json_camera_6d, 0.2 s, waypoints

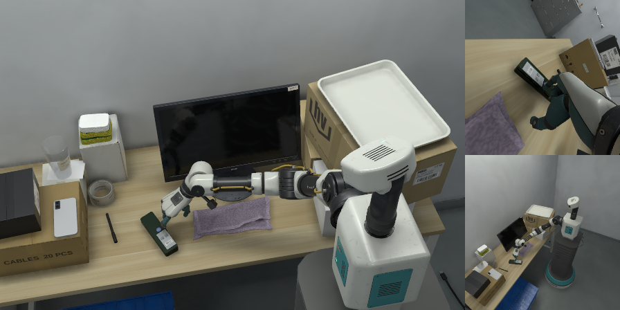R -199 225 2219, -9 53 84, -82 43 -36, 47, tips 15 5 123, 15 89 124, 7 43 74, -10 40 66, -22 39 59. Camera 1828, -3 -67 -74
{"arm": {"position": [-0.199, 0.225, 2.219], "rotation": [0.558, 0.726, -0.402, -0.825, 0.433, -0.364], "gripper": 0.047, "thumb": [0.015, 0.005, 0.123], "index": [0.015, 0.089, 0.124], "middle": [0.007, 0.043, 0.074], "ring": [-0.010, 0.040, 0.066], "little": [-0.022, 0.039, 0.059]}}

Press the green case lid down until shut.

{"arm": {"position": [-0.200, 0.222, 2.214], "rotation": [0.558, 0.726, -0.402, -0.825, 0.433, -0.364], "gripper": 0.046, "thumb": [0.015, 0.005, 0.123], "index": [0.015, 0.090, 0.124], "middle": [0.007, 0.043, 0.074], "ring": [-0.010, 0.041, 0.065], "little": [-0.021, 0.039, 0.059]}}
